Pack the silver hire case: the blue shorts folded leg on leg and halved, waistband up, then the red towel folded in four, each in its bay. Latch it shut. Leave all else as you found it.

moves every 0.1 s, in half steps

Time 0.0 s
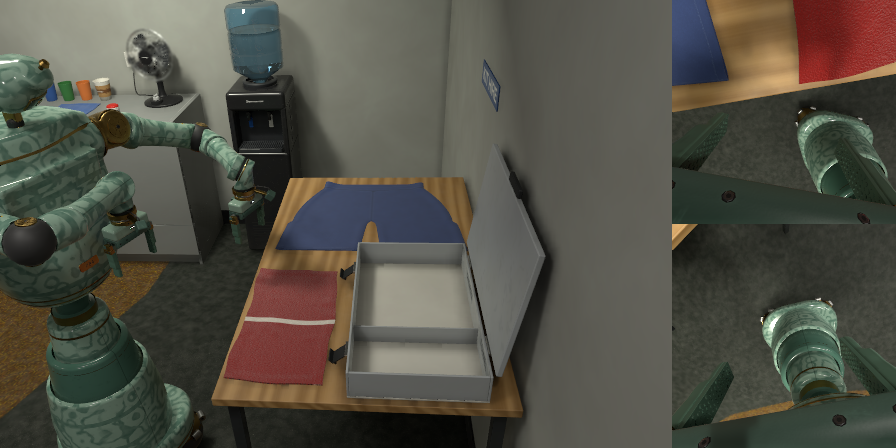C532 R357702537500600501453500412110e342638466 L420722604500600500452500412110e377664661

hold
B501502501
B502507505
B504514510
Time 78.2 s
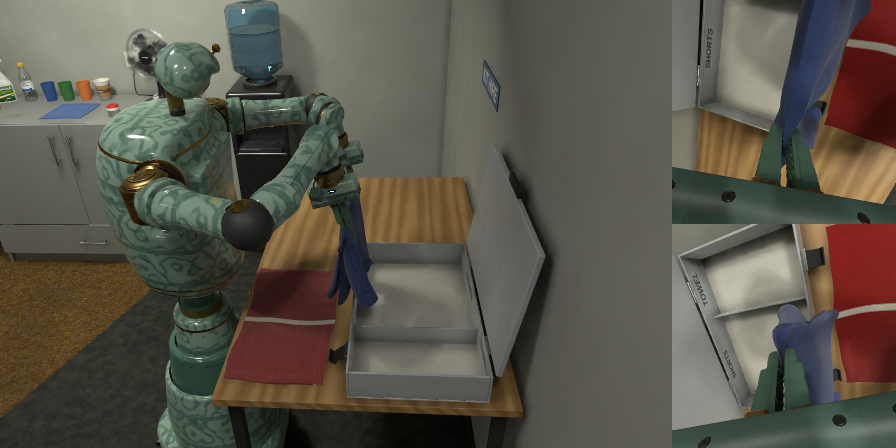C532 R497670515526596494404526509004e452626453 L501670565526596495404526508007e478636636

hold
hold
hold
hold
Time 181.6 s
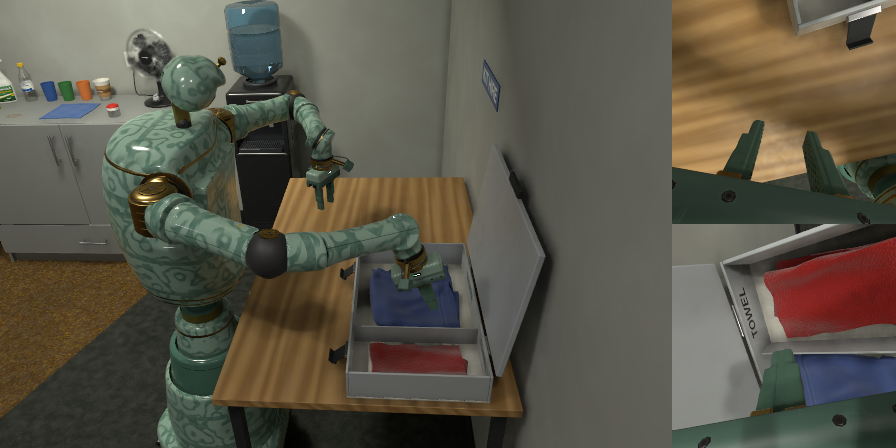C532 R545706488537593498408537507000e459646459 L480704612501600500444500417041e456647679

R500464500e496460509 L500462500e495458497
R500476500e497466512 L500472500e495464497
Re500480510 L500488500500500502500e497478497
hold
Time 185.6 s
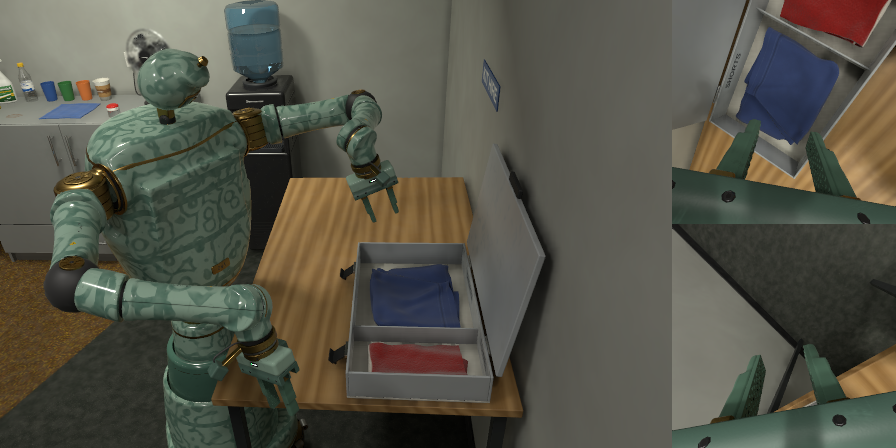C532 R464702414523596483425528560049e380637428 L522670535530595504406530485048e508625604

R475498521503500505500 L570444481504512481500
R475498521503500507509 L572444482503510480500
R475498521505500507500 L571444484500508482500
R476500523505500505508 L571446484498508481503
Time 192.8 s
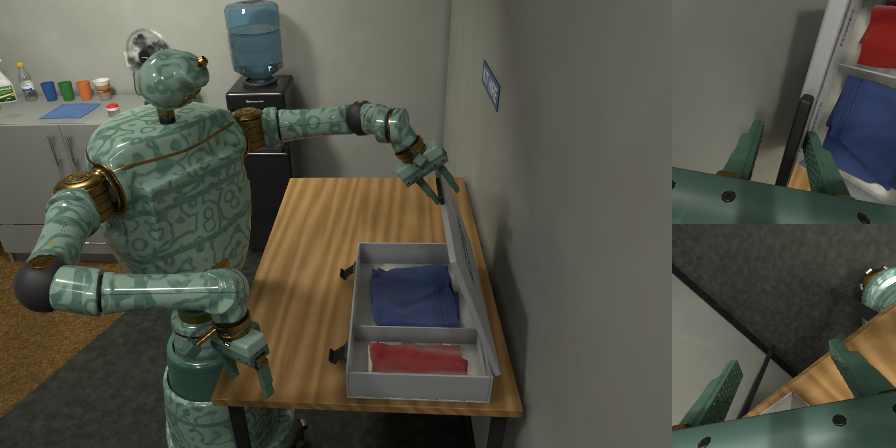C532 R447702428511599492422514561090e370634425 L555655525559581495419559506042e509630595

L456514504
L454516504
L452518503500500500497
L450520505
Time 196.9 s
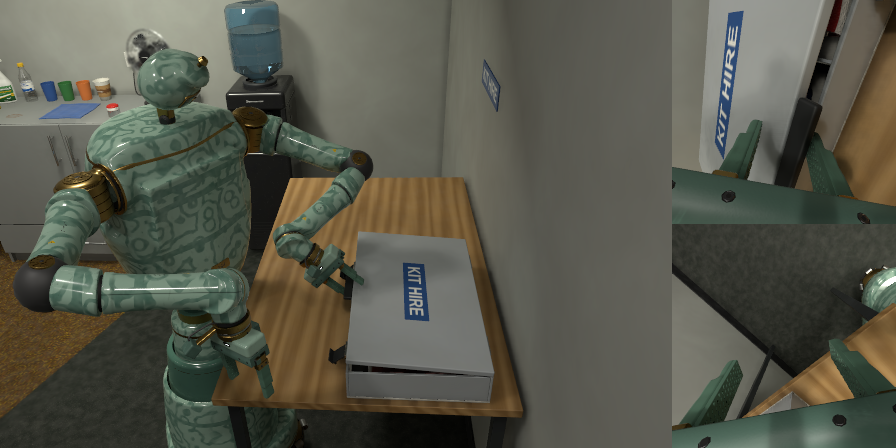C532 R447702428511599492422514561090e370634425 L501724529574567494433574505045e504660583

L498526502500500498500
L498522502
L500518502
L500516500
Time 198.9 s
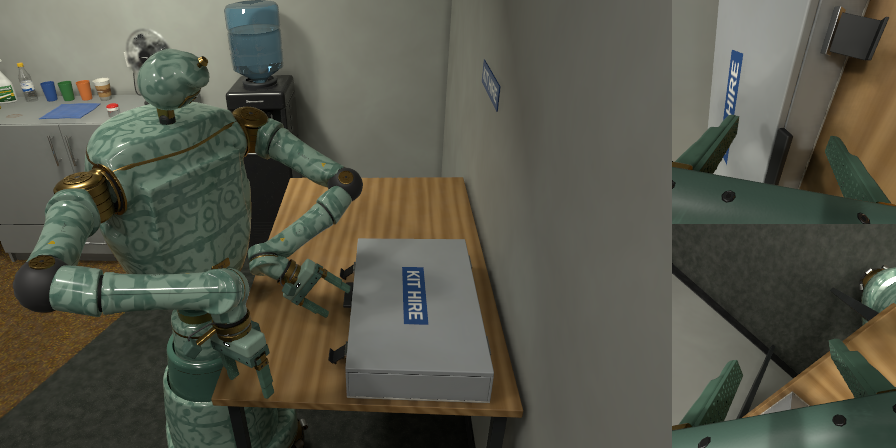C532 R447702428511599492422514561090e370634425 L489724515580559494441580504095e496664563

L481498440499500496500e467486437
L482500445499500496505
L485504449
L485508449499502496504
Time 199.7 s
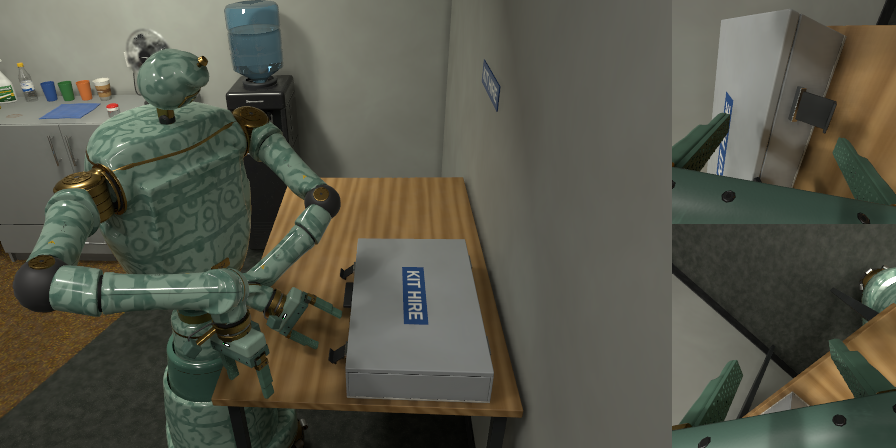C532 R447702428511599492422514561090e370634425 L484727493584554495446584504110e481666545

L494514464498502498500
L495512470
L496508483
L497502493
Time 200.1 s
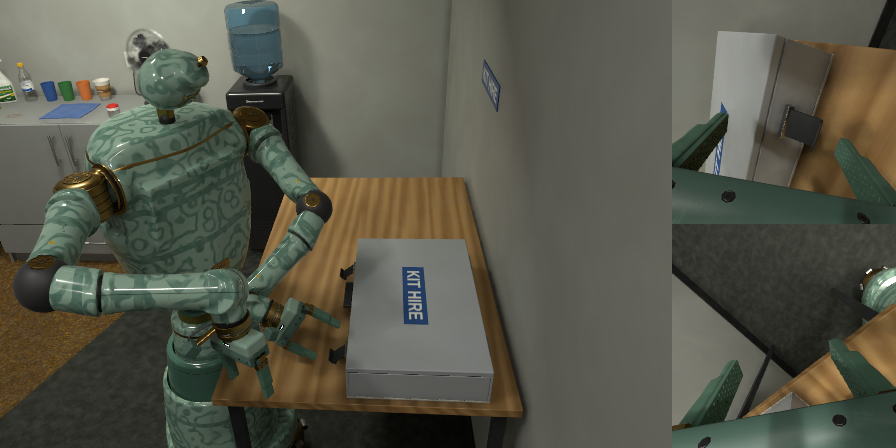C532 R447702428511599492422514561090e370634425 L483730487584553494447585504110e476668541

hold
L500498502500500498500
hold
L500500500
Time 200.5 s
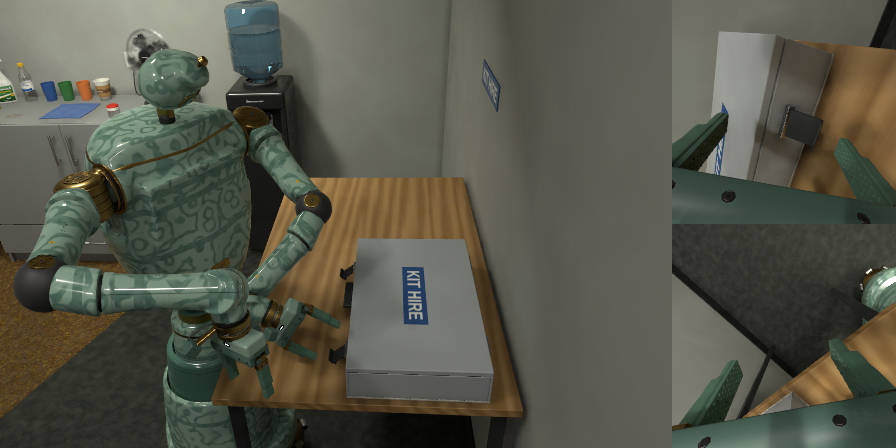C532 R447702428511599492422514561090e370634425 L483730487585553494447585504110e476668541

hold
hold
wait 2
L500498502497494505500
L500500502494488509496
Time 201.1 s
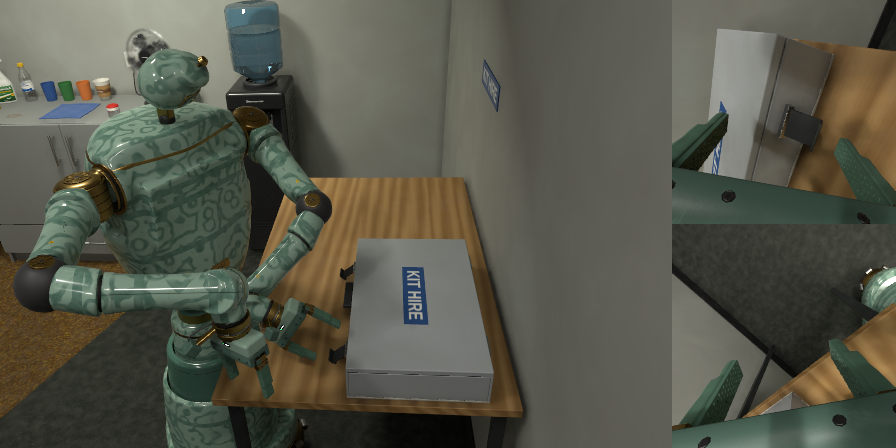C532 R447702428511599492422514561090e370634425 L483730487584555496445584501110e476668541

L498500502491484510500
L498500502490482510493
L498500502489480512500
L498500502489478514500
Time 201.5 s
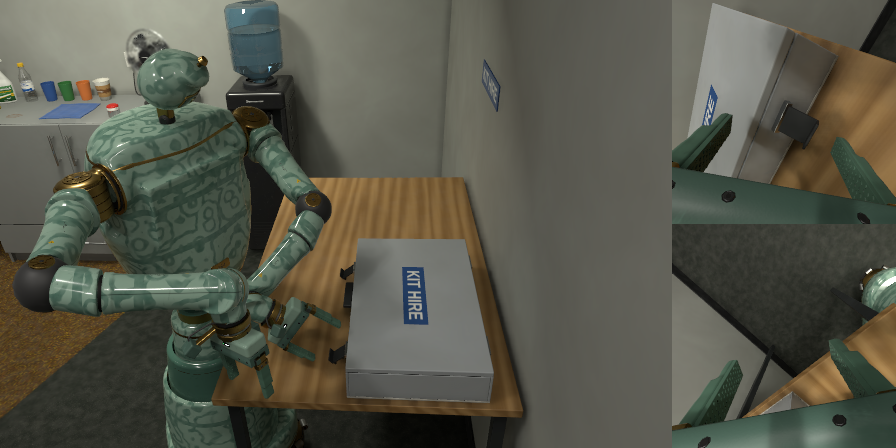C532 R447702428511599492422514561090e370634425 L483730487580560502440580489102e475668541

L500500502489478514497
L500500502489476514493
L500502502488476516500
L498502502488476516497
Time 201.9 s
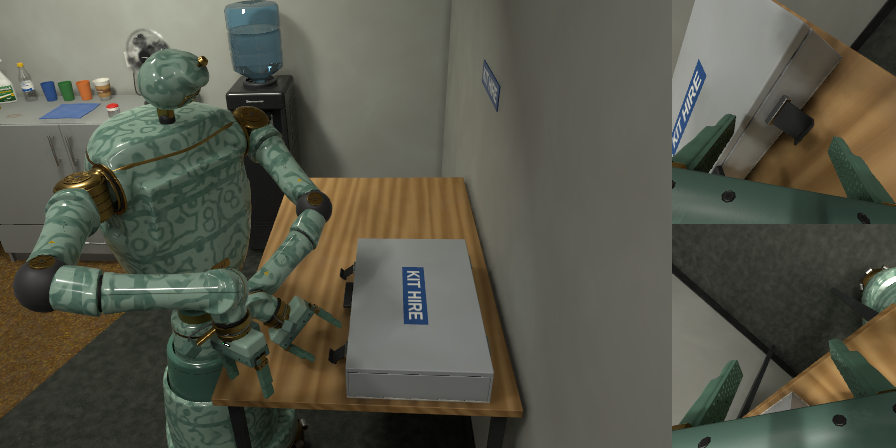C532 R447702428511599492422514561090e370634425 L483730487571570510435570469093e476668541

L500502502486474515500
L500502502486472517496
L500502502486472517500
L500502502486472517496
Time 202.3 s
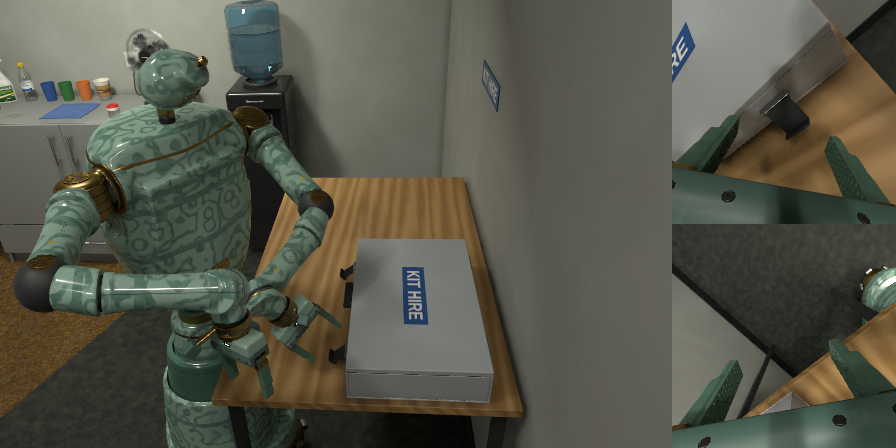C532 R447702428511599492422514561090e370634425 L482731488559579516436558449085e477668542

L500504502486472517500
L502504502486472517496
L500504502486472517500
L500504502486470517497
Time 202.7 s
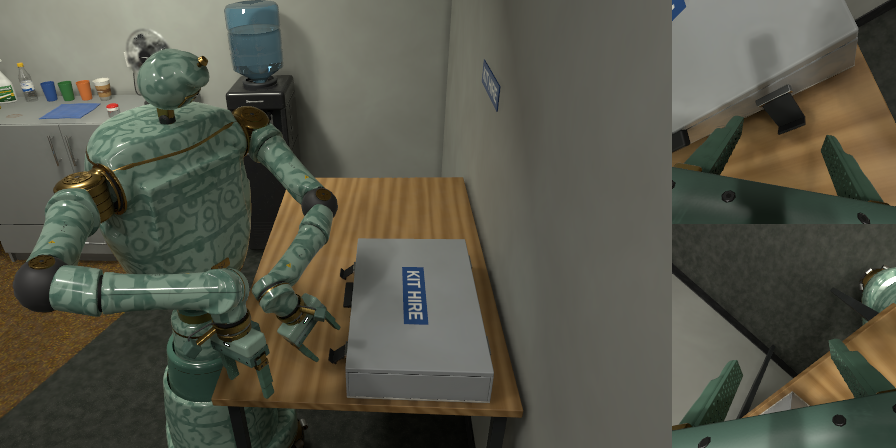C532 R447702428511599492422514561090e370634425 L482732488545588518443544431078e479668544

L501504504486470517500
L501506504486472517497
L502506502486474517500
L502508502486472517500
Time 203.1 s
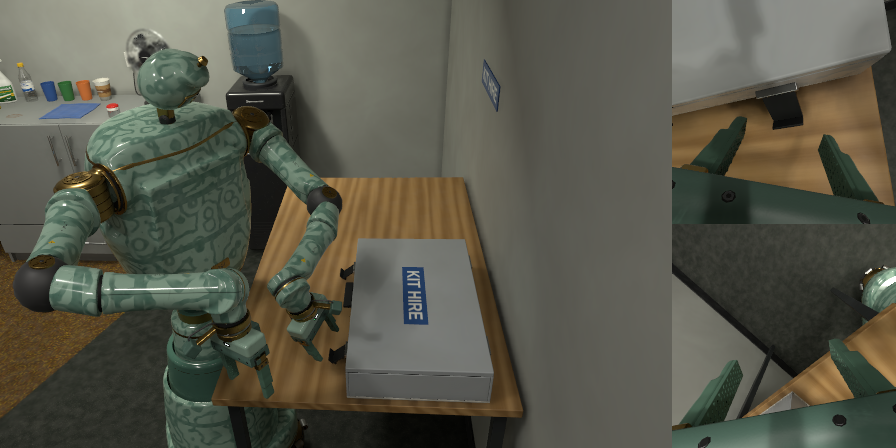C532 R447702428511599492422514561090e370634425 L483733488530594516455529416075e482669547

L502510502486474517500
L502510502486474517495
L503510503486476515500
L503510503487476513500
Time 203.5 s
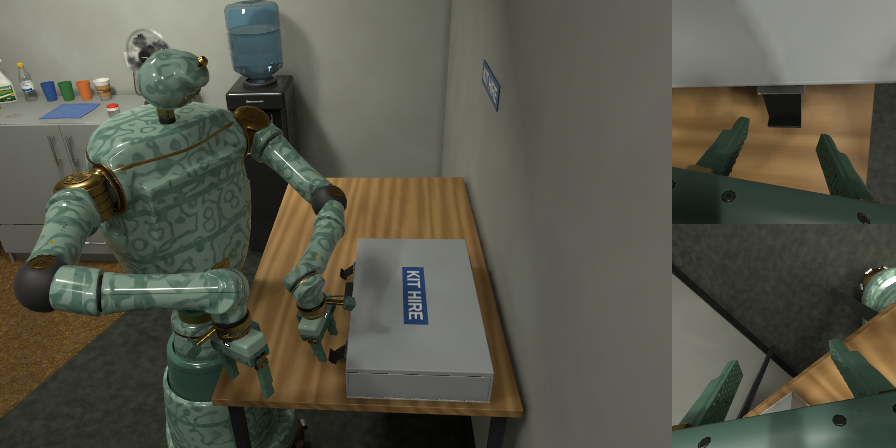C532 R447702428511599492422514561090e370634425 L483735489516598511469515406070e485670552

L503512503489478514500
L502510502489478514496
L503510503489480512500
L502510500489482512500
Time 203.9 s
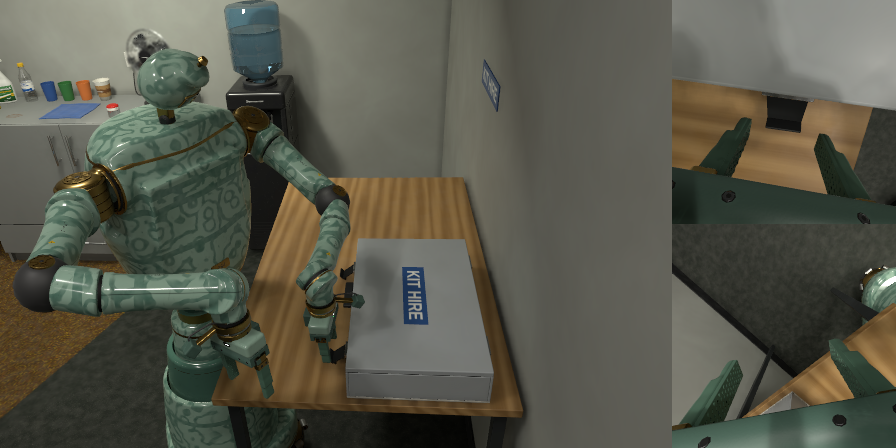C532 R447702428511599492422514561090e370634425 L484737489507600505482506402066e487673556

L503510503491484510500
L504508501492484508500
L502504500495490505500
L500500502499496504497
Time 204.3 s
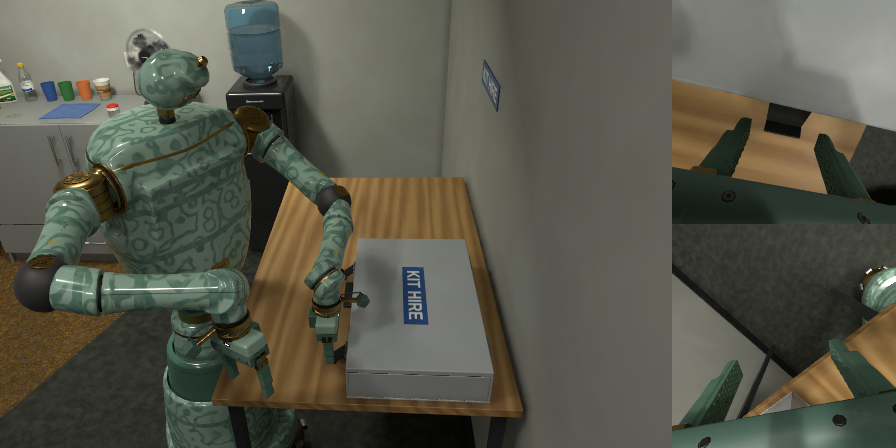C532 R447702428511599492422514561090e370634425 L485739489500600500493500400066e488674560

L498498502500500502497
L498500500500500500497
L500500500
hold
hold
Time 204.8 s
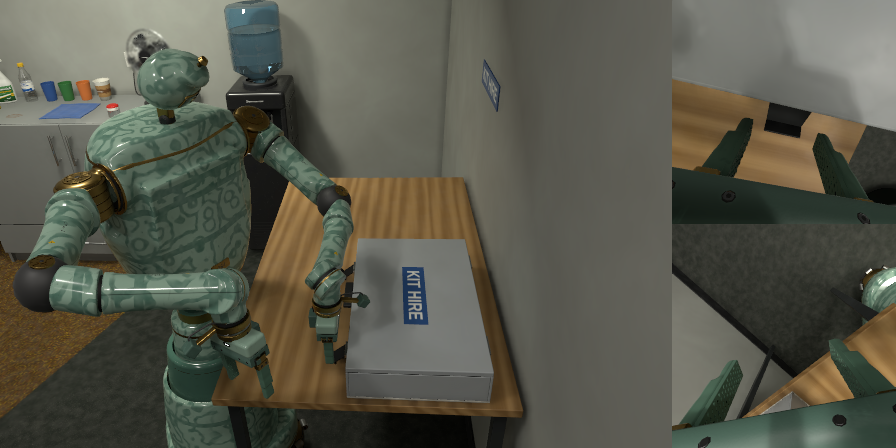C532 R447702428511599492422514561090e370634425 L485739489500600500493500400063e488674560

hold
L498510502500500500497
L495520503
L493528503500502500497
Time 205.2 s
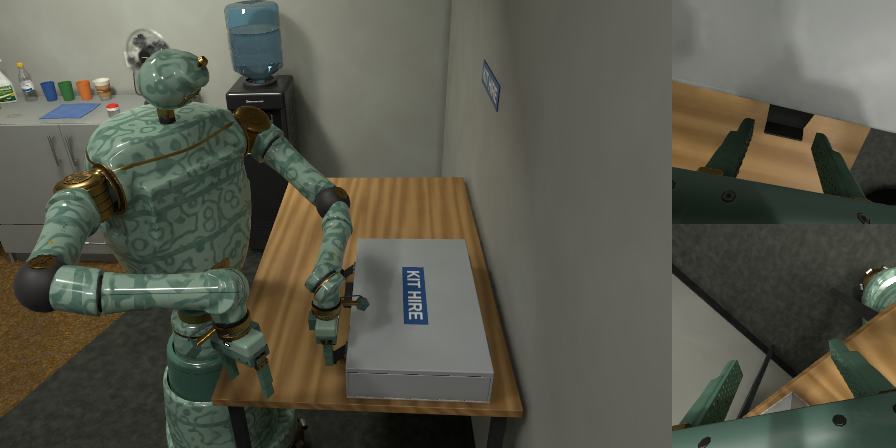C532 R447702428511599492422514561090e370634425 L484742489500600500493500400057e487675560

L495530503
L495528503500500500497
L496524501
L496514501
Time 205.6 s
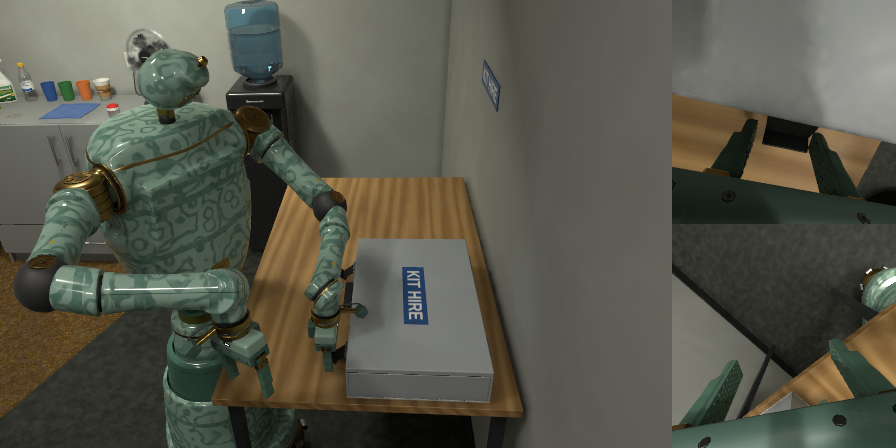C532 R447702428511599492422514561090e370634425 L483748489500600500492500400054e485678559

hold
hold
L500498500500500500497
hold
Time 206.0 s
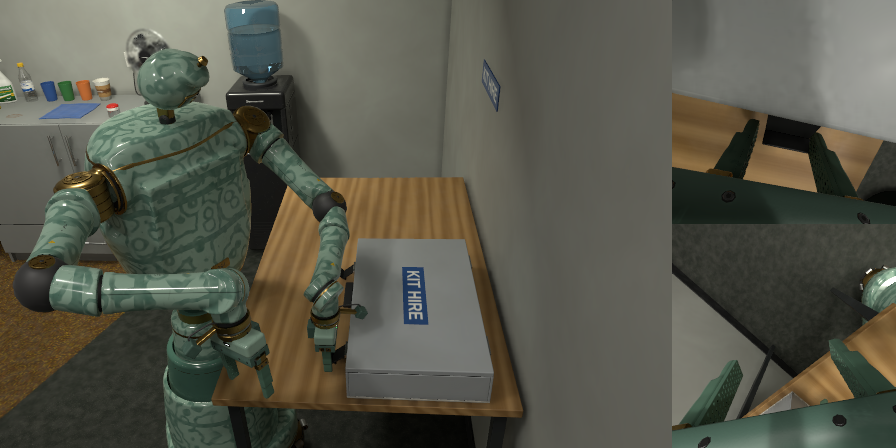C532 R447702428511599492422514561090e370634425 L483748489500600500492500400051e485678559

L500498500500500500497
hold
L500500502498500500497
hold
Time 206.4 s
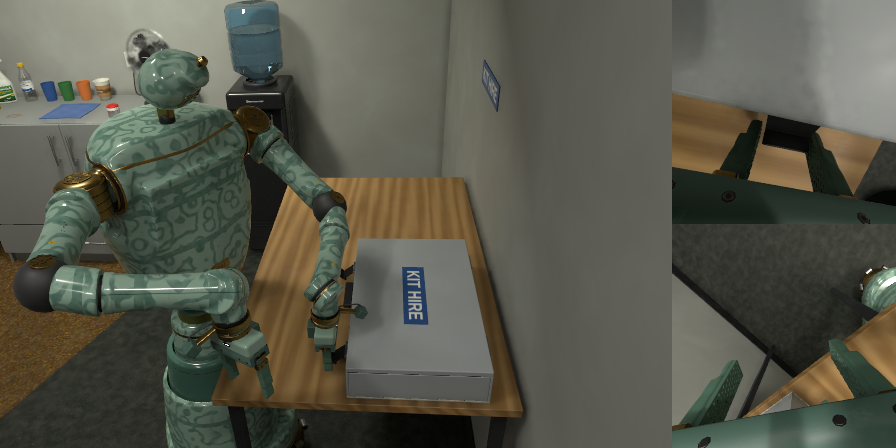C532 R447702428511599492422514561090e370634425 L483748489500600500492500400045e485678559

L500500502500500500497
hold
L500498500500500500497
hold
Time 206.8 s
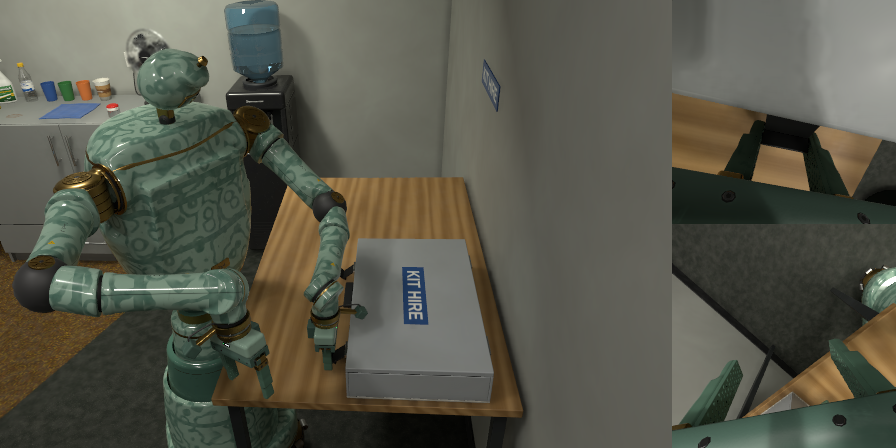C532 R447702428511599492422514561090e370634425 L483748489500600500492500400040e485678559

L500500502500500500497
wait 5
L495490503
L493480505
R500498502 L493474505
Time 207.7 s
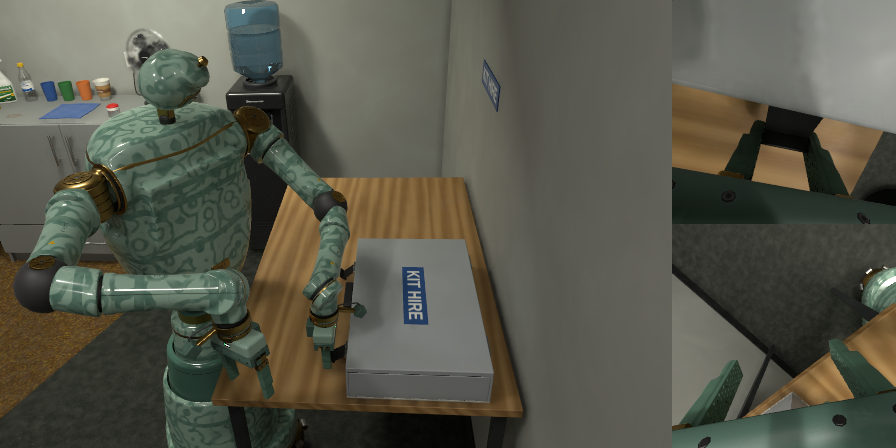C532 R447702428511599492422514561090e370634425 L482747489500600500492500400040e485678560

L495472503
L500470502
L502470502
L506472501
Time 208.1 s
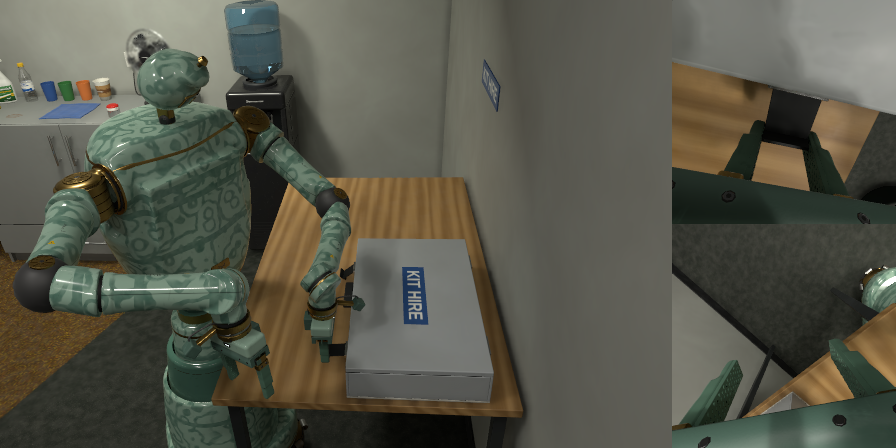C532 R447702428511599492422514561090e370634425 L481741489499600500492500400040e487676560

L508472502
L512472501
L516474500
L518476500
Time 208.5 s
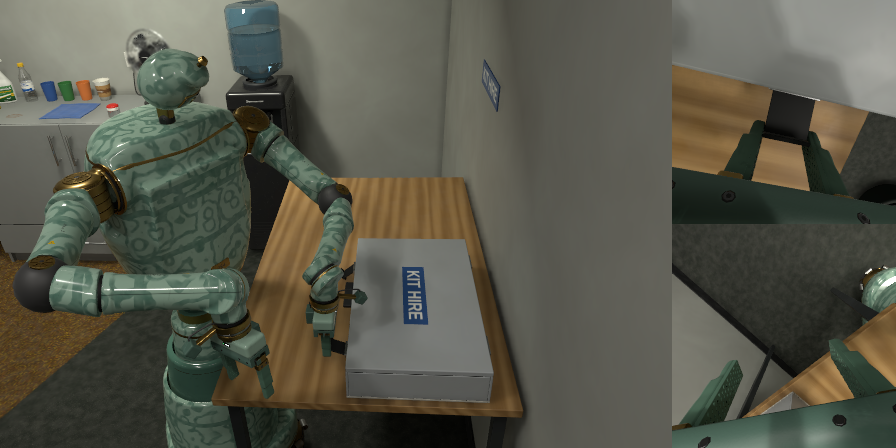C532 R447702428511599492422514561090e370634425 L483736489499600500492500400040e489673560

L523478499
L525480499
L527482500
L527486500
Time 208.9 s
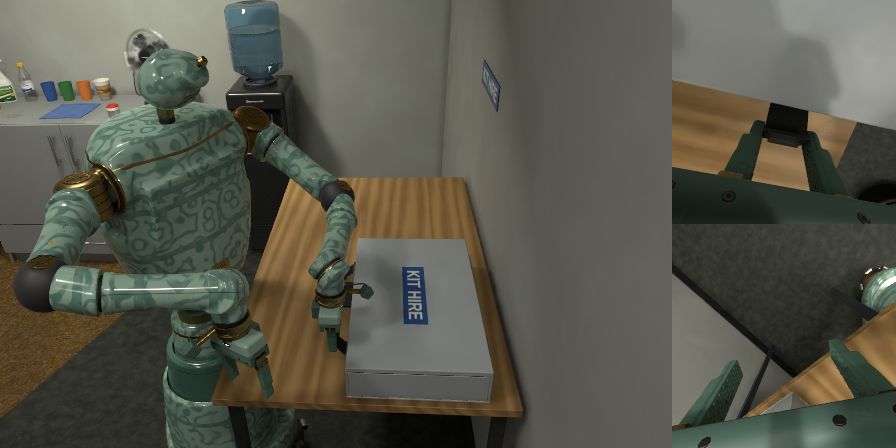C532 R447702428511599492422514561090e370634425 L487732489499600500492500400040e490671560

L529490500
L531492499
L531496499501498496500
L520498501
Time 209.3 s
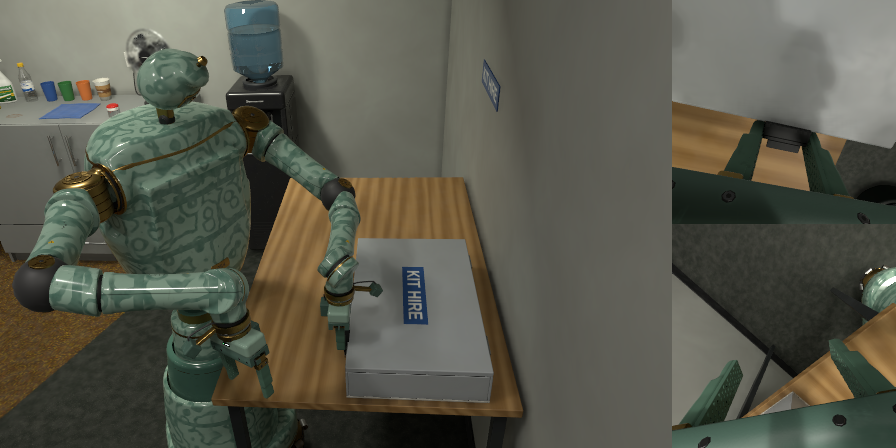C532 R447702428511599492422514561090e370634425 L491731489499600500492500400040e491670560

hold
hold
L503498503500498498518
L502498502
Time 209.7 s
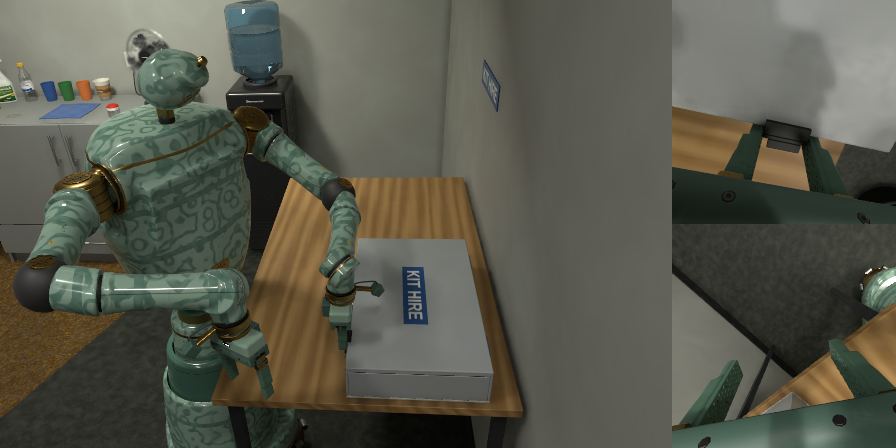C532 R447702428511599492422514561090e370634425 L493731489499600500492500400045e491670560

hold
L500496500500500500504
L498488500
L496480501
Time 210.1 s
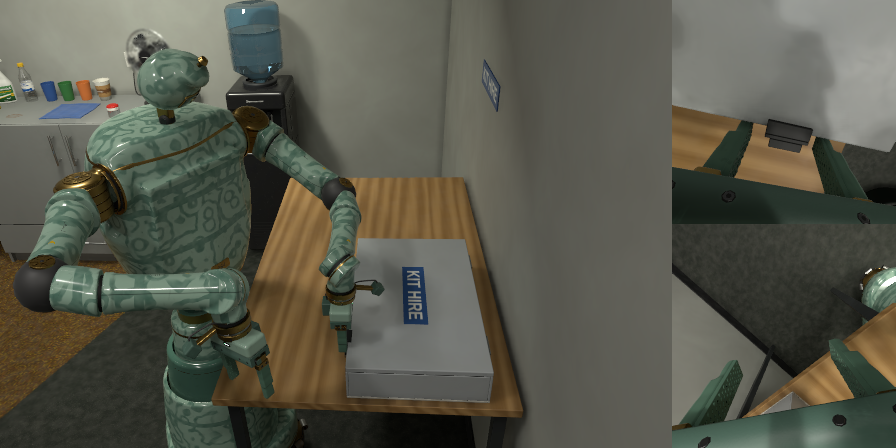C532 R447702428511599492422514561090e370634425 L493730489500600500492500400062e491669560

L491470504
L486466507
L490476506
L495492503500500500503
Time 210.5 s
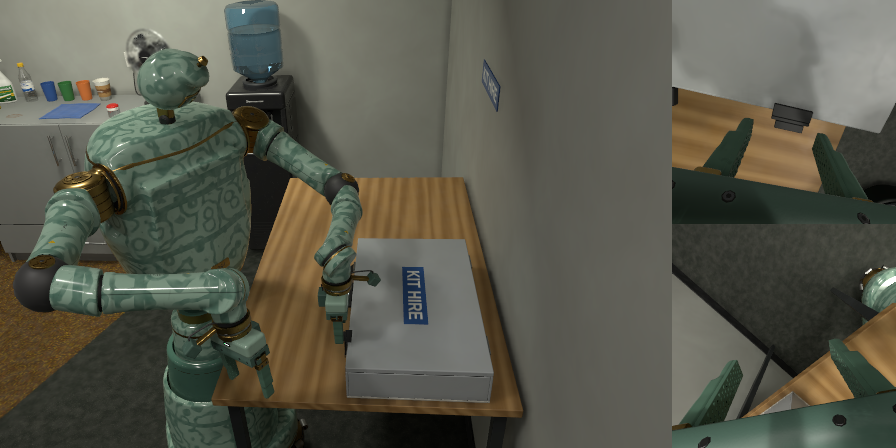C532 R447702428511599492422514561090e370634425 L491724490500600500492500400062e493667561

hold
L500500500
hold
hold
L497496522
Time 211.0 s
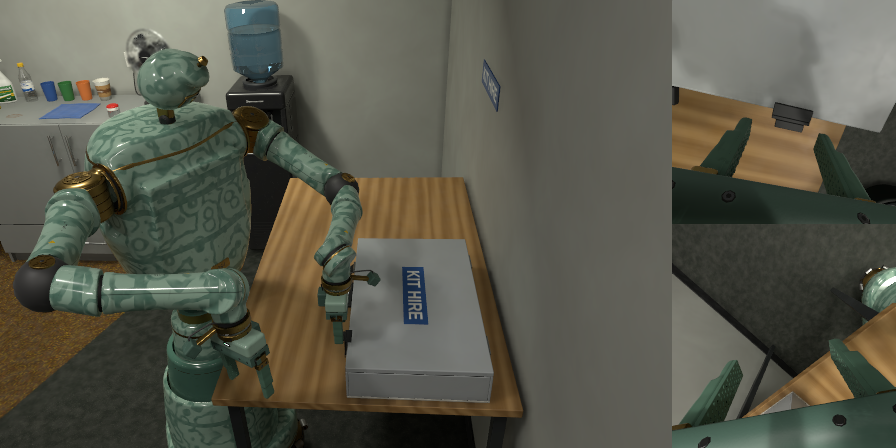C532 R447702428511599492422514561090e370634425 L491724490500600500492500400065e493667561

L494492544
L492490560
L492492564
L492494570
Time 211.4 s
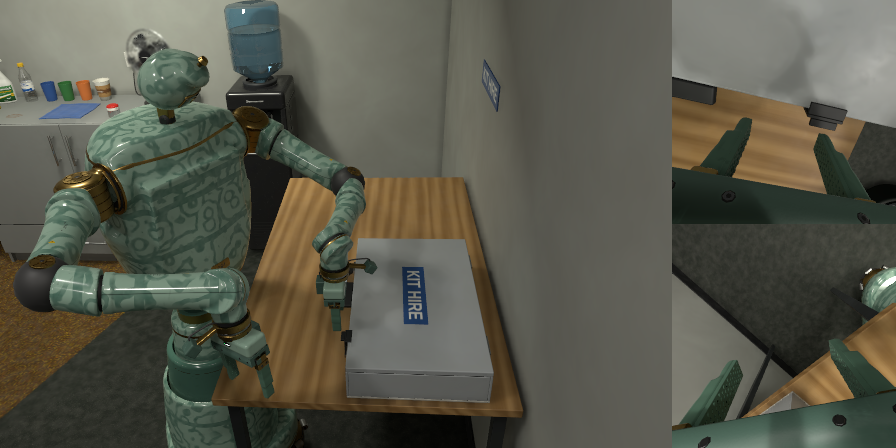C532 R447702428511599492422514561090e370634425 L489722501500600500492500400065e498667571

L493494574
L496496581
L499498586
L500502590
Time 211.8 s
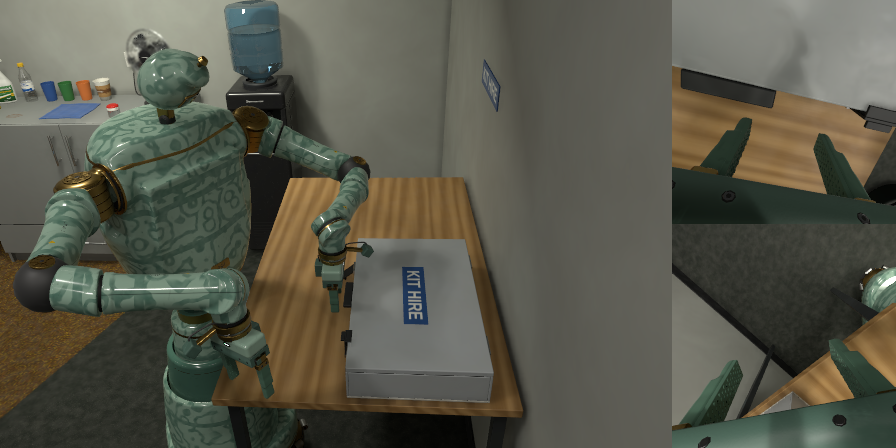C532 R447702428511599492422514561090e370634425 L488722517500600500492500400065e502666587

L501506595
L502508597
L502508597
L503510595
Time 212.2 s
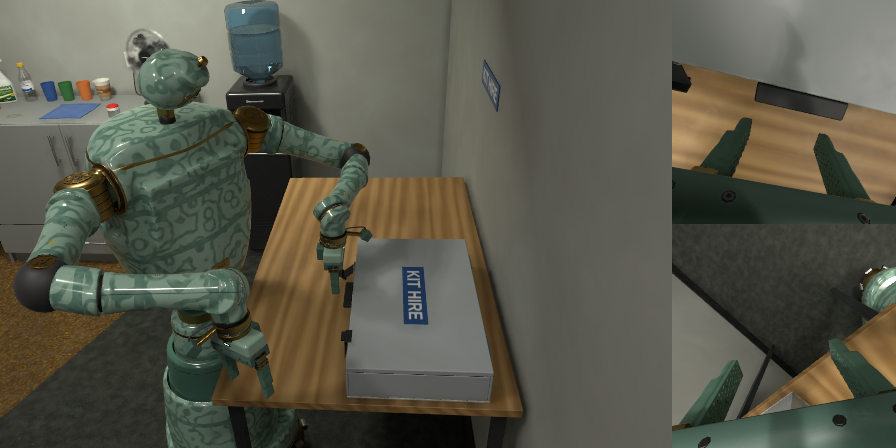C532 R447702428511599492422514561090e370634425 L488723535500600500492500400065e503664607

L504512591
L505514587
L504516581
L504524573
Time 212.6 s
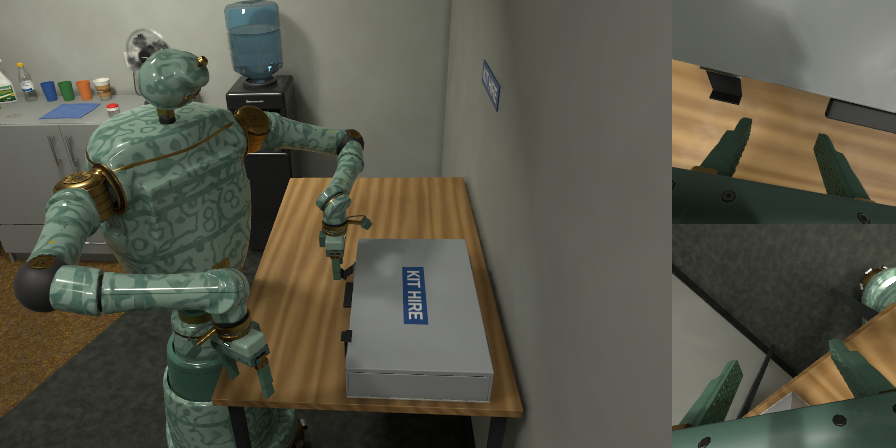C532 R447702428511599492422514561090e370634425 L489725554500600500492500400065e499660625

L503532568
L502538562
L504542554
L503542548
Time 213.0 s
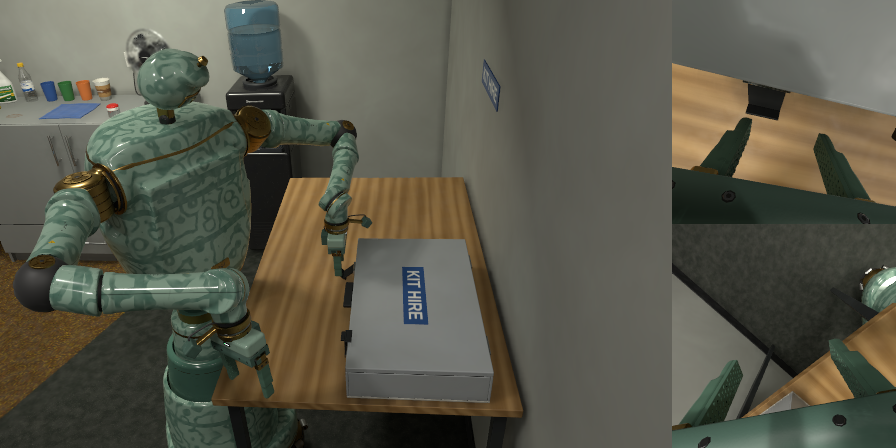C532 R447702428511599492422514561090e370634425 L489733567500600500492500400065e494657637

L503536542
L501520525
L500506508
hold
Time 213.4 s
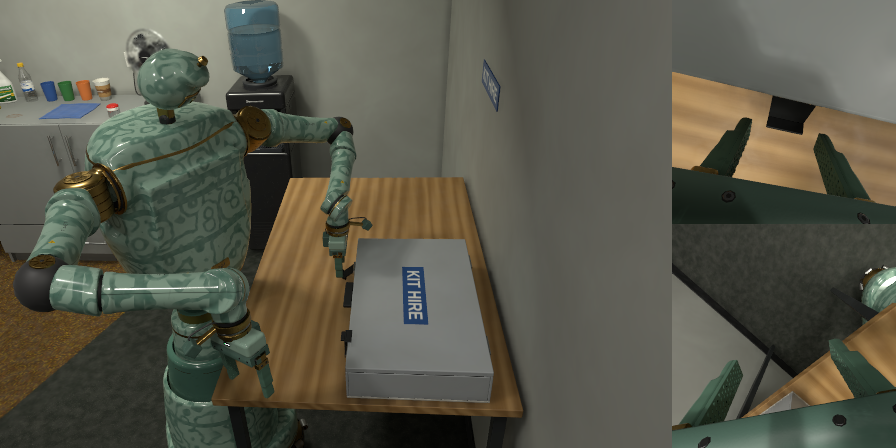C532 R447702428511599492422514561090e370634425 L490739574500600500492500400065e492656640

hold
hold
L498510502500500500497
L498520502
L498528500500500500497
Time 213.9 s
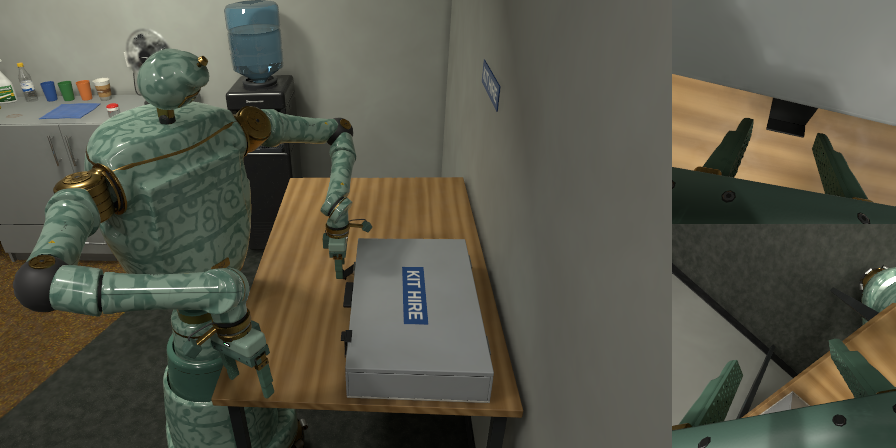C532 R447702428511599492422514561090e370634425 L490741575500600501492501400062e492657640

L498530500
L498528500500500500497
L498524502
L498514502498500500497
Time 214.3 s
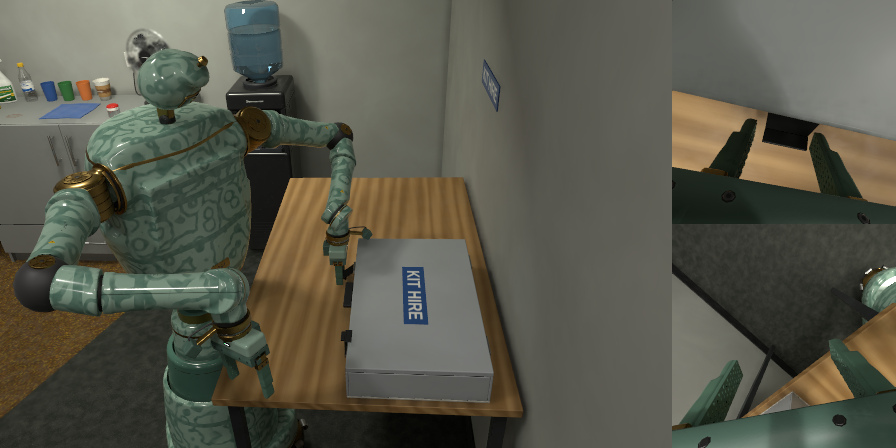C532 R447702428511599492422514561090e370634425 L490747574500600501492501400056e492661638

hold
hold
L500500500500500500497
hold
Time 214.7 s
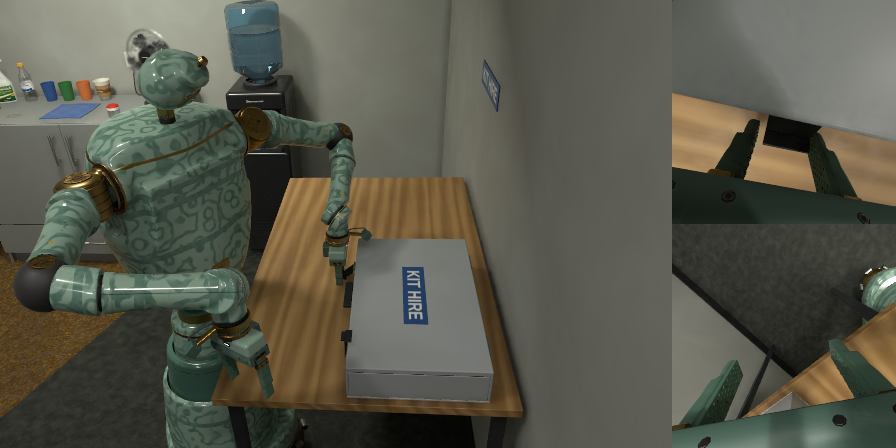C532 R447702428511599492422514561090e370634425 L490748575500600500492500400050e492661638

L500500500500500500497
hold
L500498500500500500497
hold
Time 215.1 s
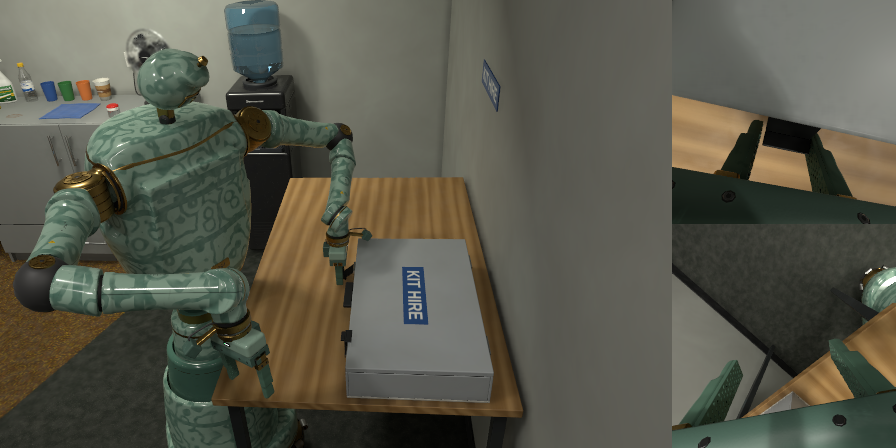C532 R447702428511599492422514561090e370634425 L490748574500600500492500400044e492661638

L500498500500500500497
hold
L500500502500500500497
hold
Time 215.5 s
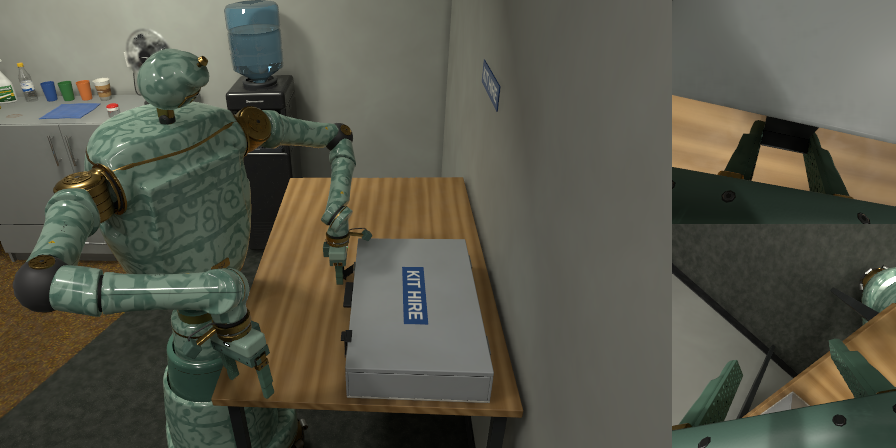C532 R447702428511599492422514561090e370634425 L490748574500600500492500400040e492661638

hold
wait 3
L495490503
L491480504
L491474504
